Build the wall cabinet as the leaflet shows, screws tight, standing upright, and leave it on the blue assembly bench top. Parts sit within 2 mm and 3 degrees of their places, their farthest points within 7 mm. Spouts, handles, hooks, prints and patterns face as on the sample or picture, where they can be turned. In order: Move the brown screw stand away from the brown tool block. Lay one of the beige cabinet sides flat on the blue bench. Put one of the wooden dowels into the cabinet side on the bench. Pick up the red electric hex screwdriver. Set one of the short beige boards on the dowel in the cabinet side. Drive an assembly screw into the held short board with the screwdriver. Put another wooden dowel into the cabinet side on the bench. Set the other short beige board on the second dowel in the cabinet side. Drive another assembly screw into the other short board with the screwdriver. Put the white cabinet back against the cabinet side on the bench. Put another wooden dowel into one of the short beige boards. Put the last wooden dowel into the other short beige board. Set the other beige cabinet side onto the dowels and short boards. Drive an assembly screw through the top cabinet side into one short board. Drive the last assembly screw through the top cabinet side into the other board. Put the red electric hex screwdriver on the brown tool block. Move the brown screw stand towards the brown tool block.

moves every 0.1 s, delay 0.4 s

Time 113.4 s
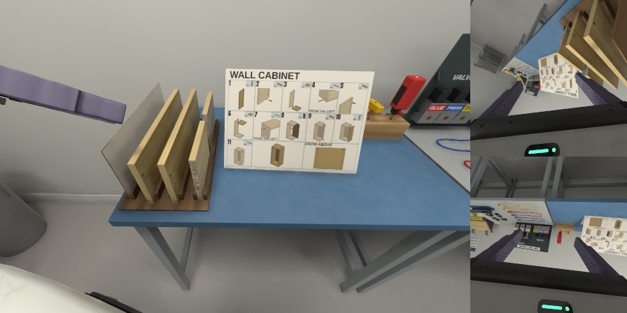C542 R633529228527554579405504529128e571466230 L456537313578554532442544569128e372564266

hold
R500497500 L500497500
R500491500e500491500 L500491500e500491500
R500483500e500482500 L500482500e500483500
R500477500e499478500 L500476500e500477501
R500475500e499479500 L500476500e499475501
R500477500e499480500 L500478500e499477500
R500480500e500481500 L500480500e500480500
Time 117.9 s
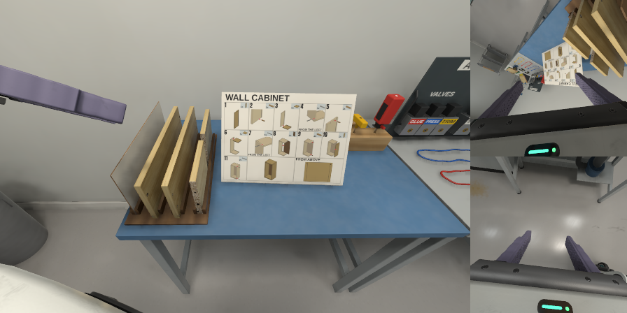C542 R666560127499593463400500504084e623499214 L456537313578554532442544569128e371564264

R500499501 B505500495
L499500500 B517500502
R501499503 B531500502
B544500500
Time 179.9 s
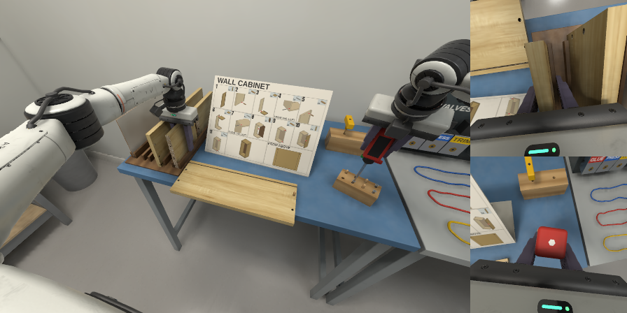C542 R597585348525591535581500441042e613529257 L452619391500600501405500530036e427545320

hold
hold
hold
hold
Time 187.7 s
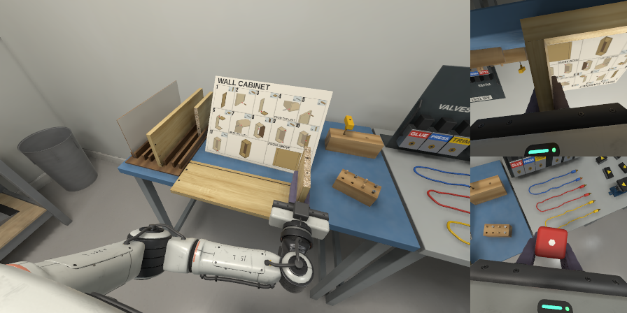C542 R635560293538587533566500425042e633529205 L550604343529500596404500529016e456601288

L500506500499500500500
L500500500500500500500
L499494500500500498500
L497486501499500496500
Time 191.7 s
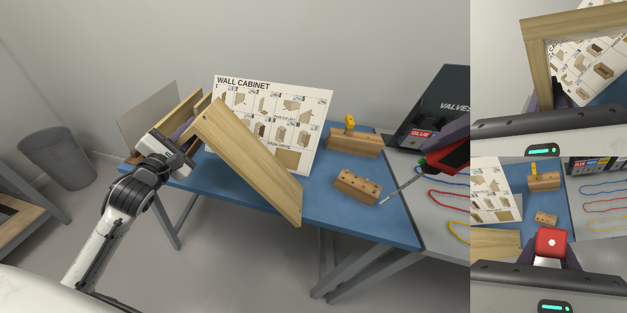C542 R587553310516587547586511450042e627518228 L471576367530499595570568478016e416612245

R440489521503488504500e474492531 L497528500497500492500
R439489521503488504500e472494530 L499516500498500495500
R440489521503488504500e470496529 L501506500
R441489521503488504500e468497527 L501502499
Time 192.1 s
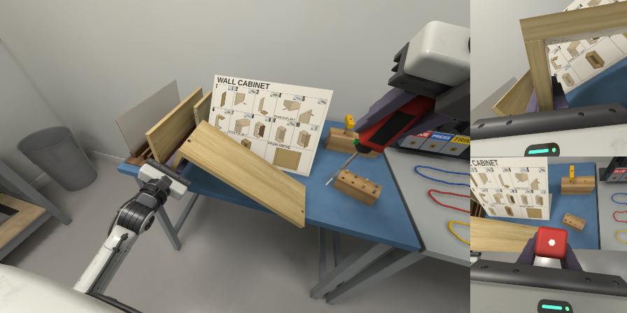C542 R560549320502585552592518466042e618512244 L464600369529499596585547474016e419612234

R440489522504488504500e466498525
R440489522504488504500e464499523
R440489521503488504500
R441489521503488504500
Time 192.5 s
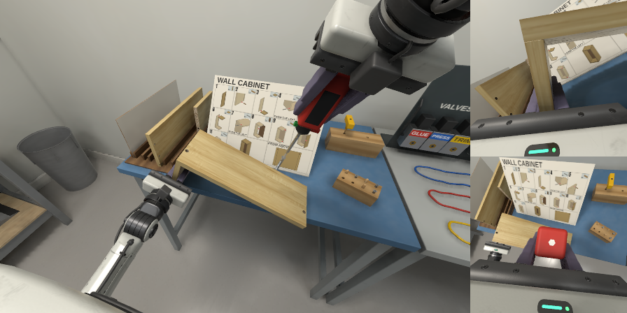C542 R533545330488583554596524484042e604510258 L463608369529499596588539473016e420612233

R445492520503489504500
R451496518503491504500 L500502500
R466503512503494503500
R483510507
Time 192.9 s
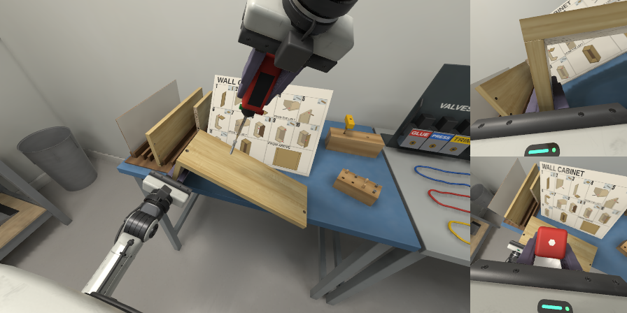C542 R506541339473580553595530503042e587509269 L463608369529499596588539473016e421612233

R496508504
R500502501
hold
R501499500
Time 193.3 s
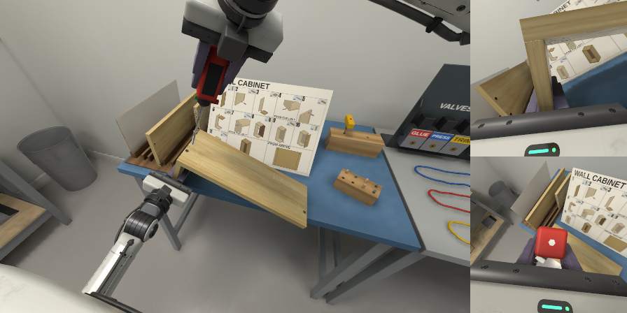C542 R485540346462577551592534517042e572511275 L463608369529499596588539473016e421612233

L500502500499500499500
hold
R501499500
R501499501
R501499501
hold
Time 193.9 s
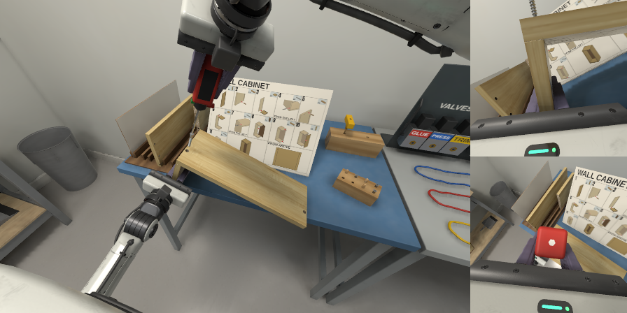C542 R483542347461576552592534518042e571512276 L463608369529499596588539473016e420612233

hold
R499502499
R498504497
R497506497500500501500
R497506498
R498505500
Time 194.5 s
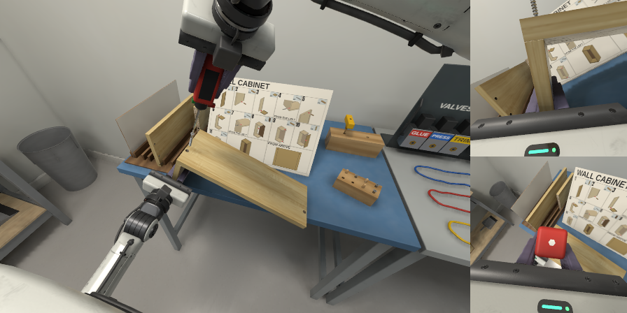C542 R484542348461576552592534518042e571512276 L463608369529499596588539473016e420612233

R498505500
R498505500
R498504500
hold
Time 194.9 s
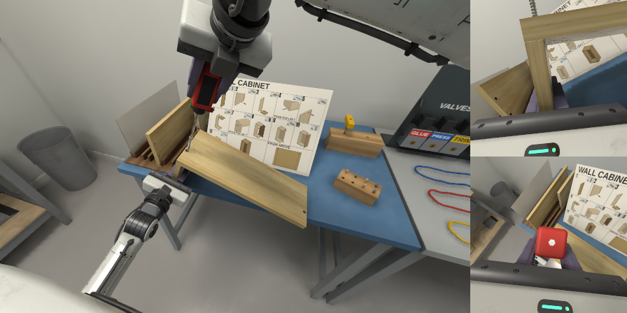C542 R482545347461576552592535518042e572513276 L463608369529499596588539473016e420612233

hold
hold
hold
R499501500
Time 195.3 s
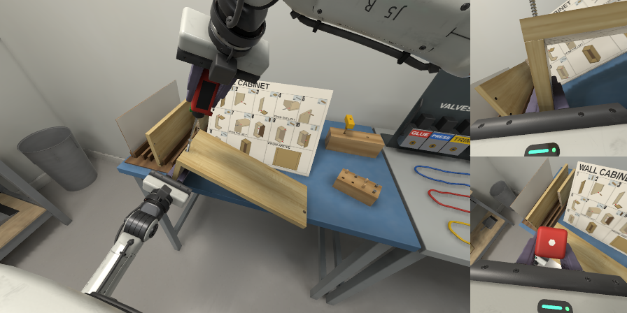C542 R482547347461576552592535518042e572514277 L463608369529499596588539473016e420612233

R499503500
R499504500
R499504501
R499504501
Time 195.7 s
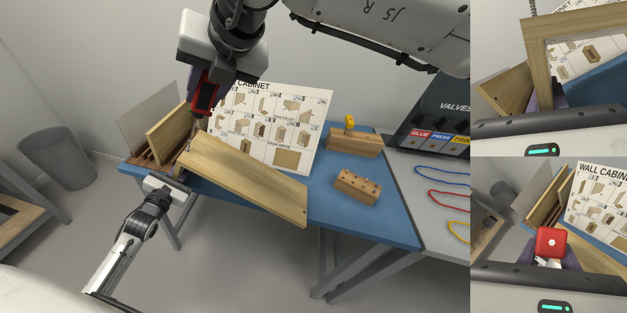C542 R482547347461576552592535518042e572514277 L463608369529499596588539473016e420612233

R499504500
R499503500
R499503500
R498504500
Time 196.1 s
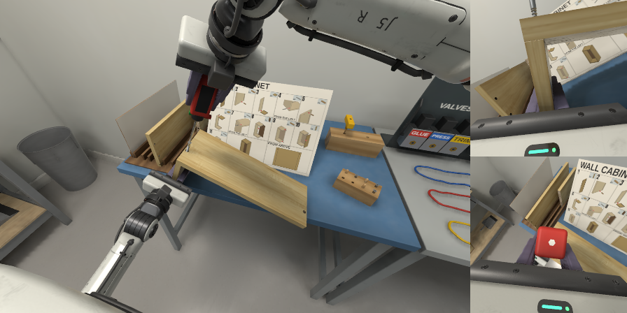C542 R481549347461576552592535518042e571515277 L463608369529499596588539473016e420612233

R498505500
R498505500499499500500
R498506500
R498506501
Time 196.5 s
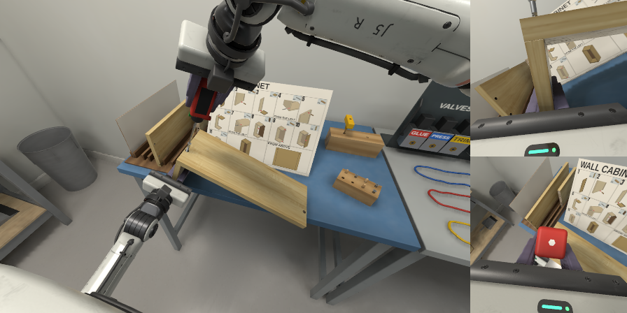C542 R481550347461576552592535518042e571516277 L463608369529499596588539473016e420612233

R497506501
R497507501
hold
R498507501
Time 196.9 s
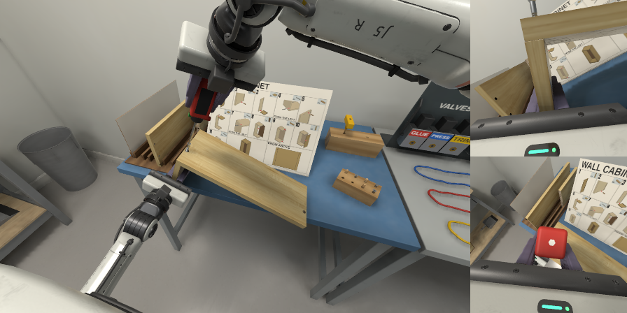C542 R480550347460576552592536519042e572516277 L463608369530499595588539473016e420612234

hold
R498507501
hold
R498507501
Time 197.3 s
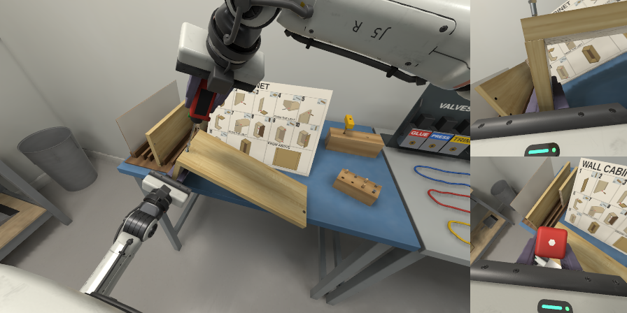C542 R480551347460576552592535519042e571516278 L463608369530499595588539473016e419612234

hold
R498507501
hold
R498507501
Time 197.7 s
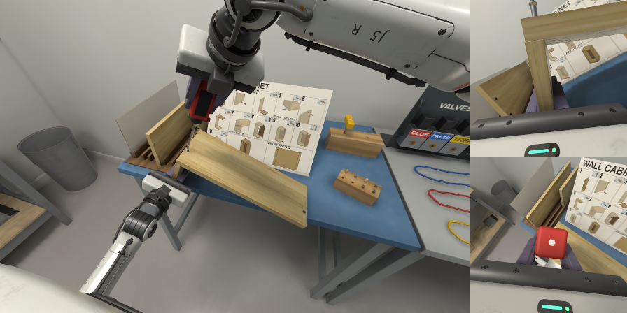C542 R480551347460575552591536519042e571517278 L463608369530499595588539473016e419612234

hold
R498507502
hold
R498507501
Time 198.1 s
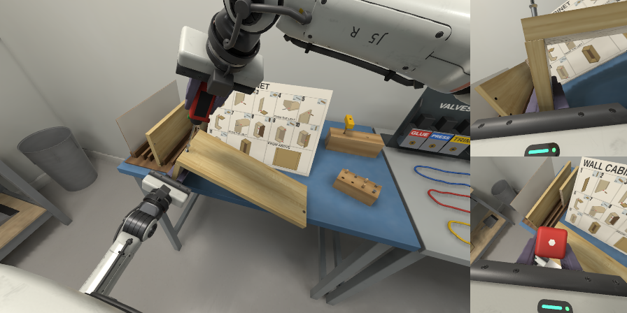C542 R480552347459575552591536520042e571517278 L463608369530499595588539472016e419612234

hold
hold
R498507502
hold
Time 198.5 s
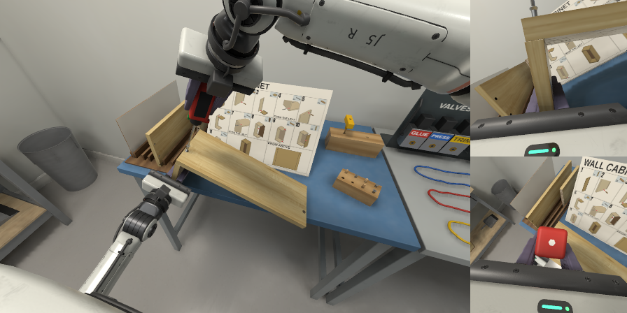C542 R479552348459576551591536520042e571517278 L463608369530499595588539472016e419612234

hold
R499507501
hold
R499507502
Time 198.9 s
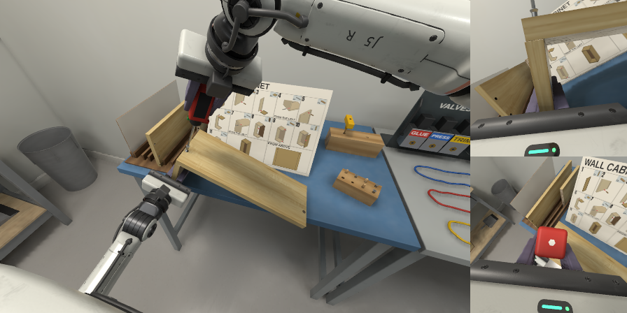C542 R479553348459576551591535520042e571517278 L463608370531499595588539472016e419612234

hold
hold
R499506502
R499507501
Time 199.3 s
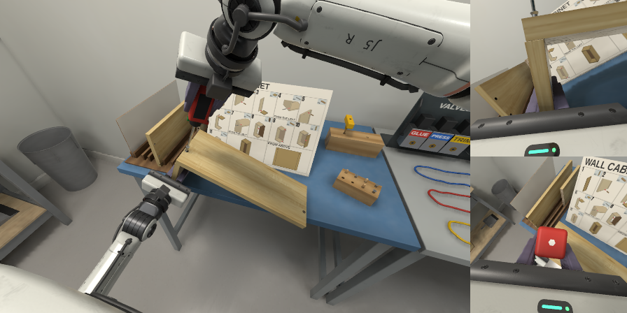C542 R479553348459575551591536521042e571518278 L463608369531499595588539472016e418612234

hold
R499507502
hold
R499507502
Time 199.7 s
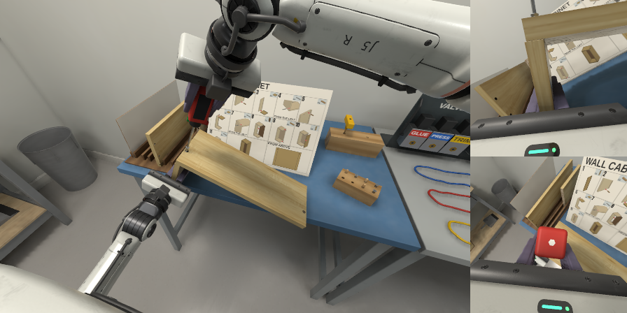C542 R479554348459575551591536521042e571518278 L463608369531499595588539472016e418612234

hold
R499507502
R499507502
R499507502
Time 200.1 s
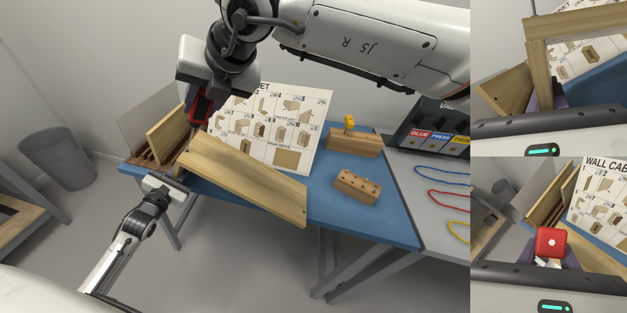C542 R479554348459575551591536521042e571518278 L463608370531499595588539472016e418612234

R499507502
R499507502
R499507502
R498507502
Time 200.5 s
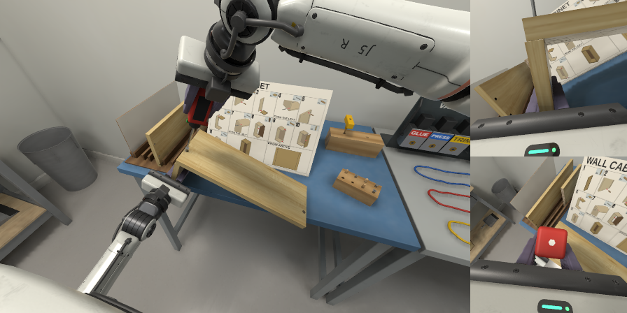C542 R478555348459575551591535521042e571518278 L463608370531499595588539472016e418612234

R499507502
R499508502
hold
R499508502
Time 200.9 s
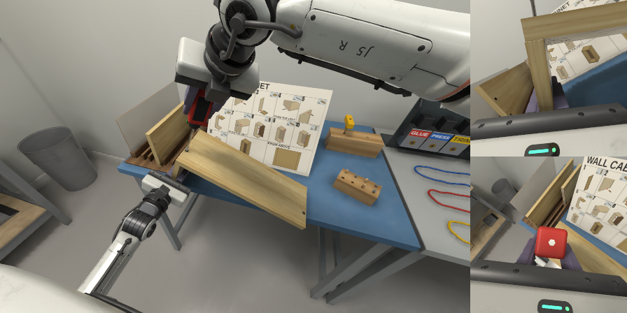C542 R478555348459575551591535521042e571519278 L463608370531499595588539472016e418612234

hold
R499508502
hold
R499508503
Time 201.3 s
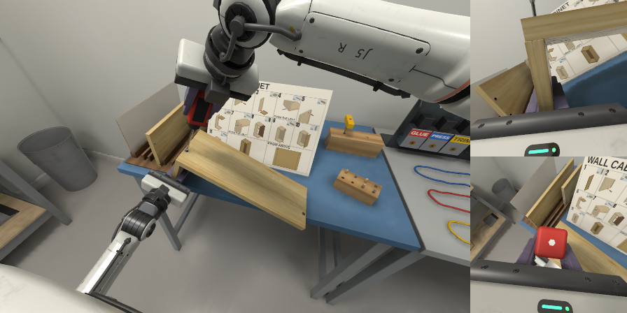C542 R478555348459575551591535522042e571519279 L463608370532499595587539471016e417611235

hold
R499508502
R499508502
R499508502
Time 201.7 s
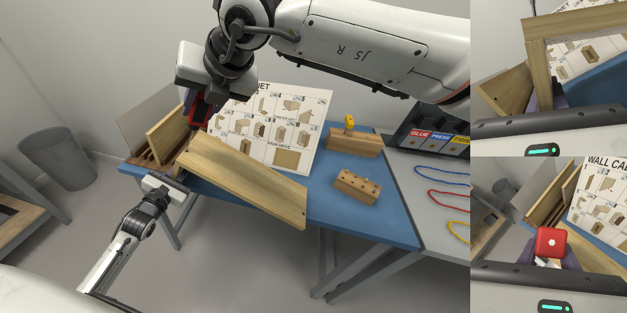C542 R478556348459575551591535522042e571519279 L463608370532499595587539471016e417611235

R499508503
R499508503
R499509502
hold
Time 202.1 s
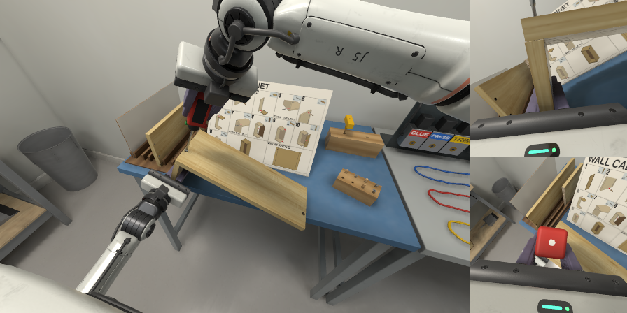C542 R477556348459575551591535522042e570519279 L463608370532499595587539471016e417611235

R499509503
hold
hold
hold
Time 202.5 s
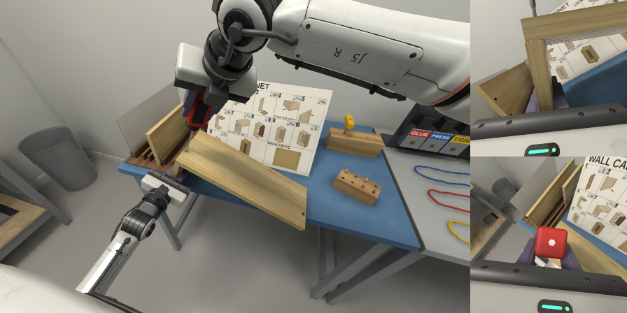C542 R477557348458575551591535522042e570520279 L463608370532499595587539471016e417611235

R500507502
hold
hold
hold
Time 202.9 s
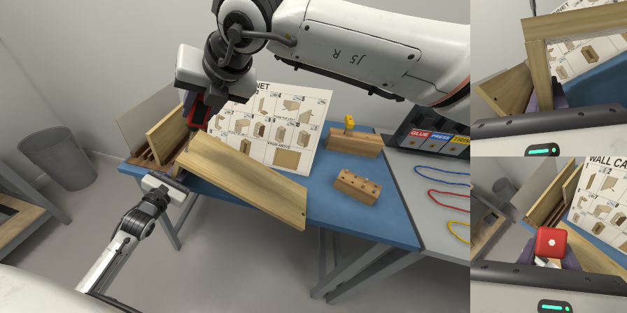C542 R477557348458575551591535522042e570520279 L463608370532499595587539471016e416611235

R500506502
hold
hold
hold
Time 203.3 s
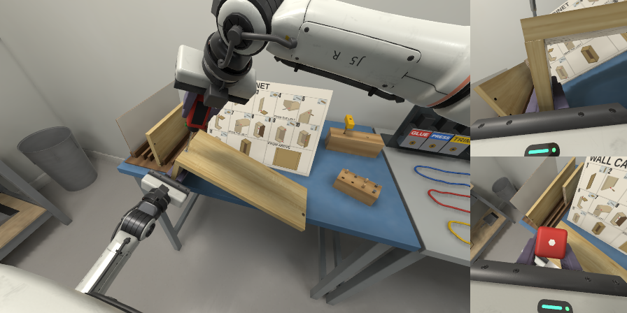C542 R477557348458575551591535523042e570520279 L463608369532499595587539471016e417611235

hold
hold
hold
hold
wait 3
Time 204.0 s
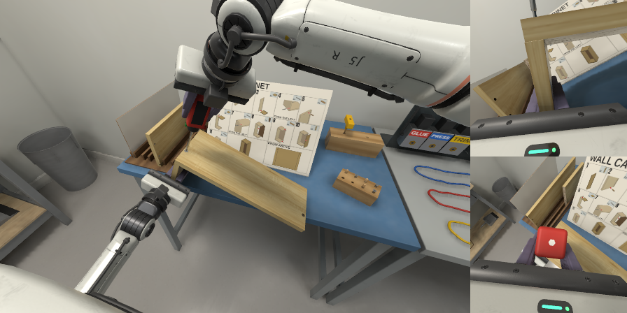C542 R477557348458575551591535523042e570520279 L463608369533499595587539470016e416611235

R501501502499502500500
R501497501500500499500
R501495501501498499500
R502492500502497500500
R505485498502498500500
R509481496
R522483492500502499500
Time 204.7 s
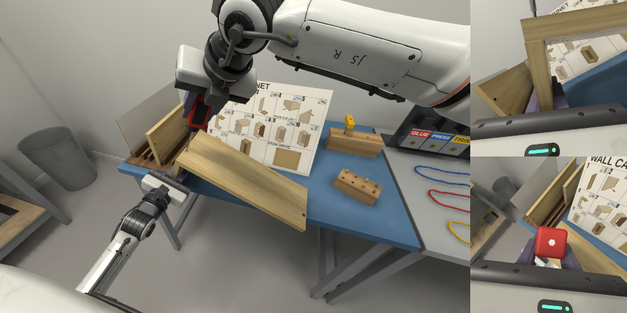C542 R477557348458576550591534524042e570520279 L463608369532500595587539471016e417611234

R537487489498506499500
R549494485498509498500
R556502482497511497500 L500501500
R559505480497512496500 L501496500500499501500
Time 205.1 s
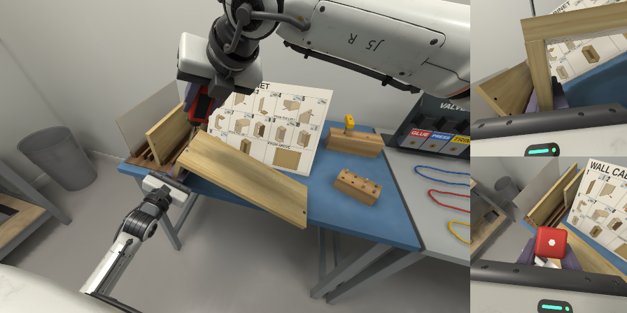C542 R479552347457575551590533527042e572518278 L463608369530500595588539472016e419612233

R559505480497513496500 L502489499501499503500
R559505480497513496500 L506474498502499507500
R559505479496512496500 L509461497503500511500
R560505479496512496500 L509452498504500514500
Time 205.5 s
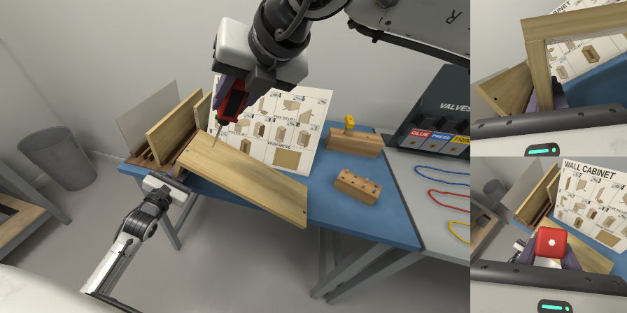C542 R499549341466577554594531515042e587514271 L463608369530500595588539472016e419612233

R560505479497513496500e531499470 L506446498505500516500
R559505479497513497500e529499468 L497443500506500517500
R559504479497513496500 L488443503506500517500
R559505479497512496500 L480445506506500518500
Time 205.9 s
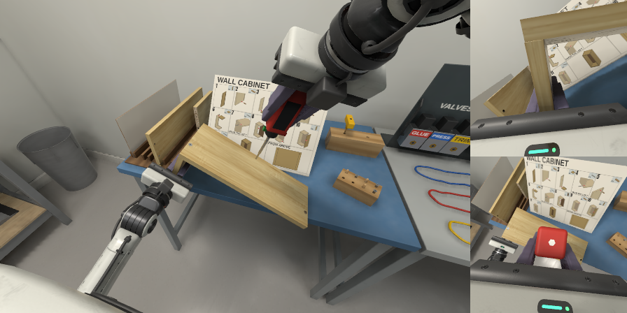C542 R525551332481581556596526495042e603513261 L465599368530500595584548474016e419612235

R559505478497512496500 L475447508506499518500e458471537
R559504478497513496500 L473449509506498519500e460465533
R559504479497513496500 L474449508507498520500e460457529
R559504479497512496500 L481448506508498523500e462449529
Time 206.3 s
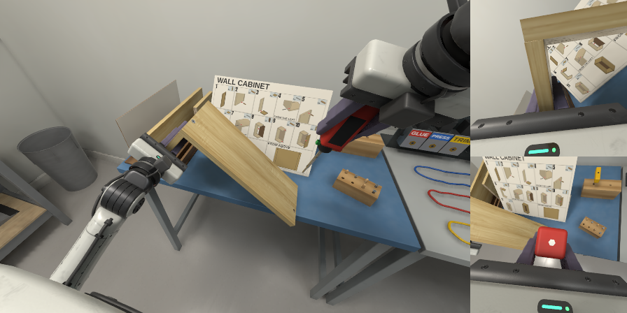C542 R552554323496584555595521476042e616514247 L465575369531500595569569478016e408608247

R557504478497512497500 L492449503509498525500e468445529
R550503481497511497500 L509461498508498523500e482454530
R541502484498509497500 L524474493506499518500e492461531
R538502486498508497500 L529482491505500515500e501474530
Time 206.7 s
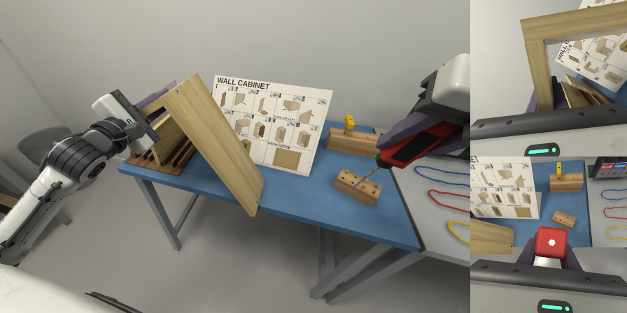C542 R578556314510586551589514458042e626518232 L454552372531500595546587484016e387590262

R540503485498508497500 L531485491505500515500e519498535
R541502485498509498500 L536488489505501514500e538521539
R544502484498510498500 L543491488505501514500e548522542
R548503482498511497500 L550492486505501515500e552510544
